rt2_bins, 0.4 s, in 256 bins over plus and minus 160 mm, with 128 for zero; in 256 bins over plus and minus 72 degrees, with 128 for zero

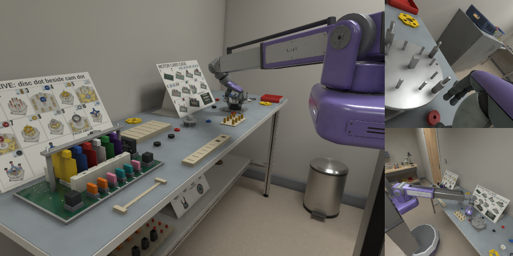R 467 -614 61, 0 0 -100, -95 -32 0, 39, tips 15 20 122, 23 74 123, 6 74 123, -8 31 77, -18 32 70. Base. Camera 236 813 394, 30 -90 -32, -95 -32 2

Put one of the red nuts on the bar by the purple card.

0 128 126 115 128 128 128 141 128 127 128 128 130 128 128 130 128 128 128 130 128 128 128 128 128 128
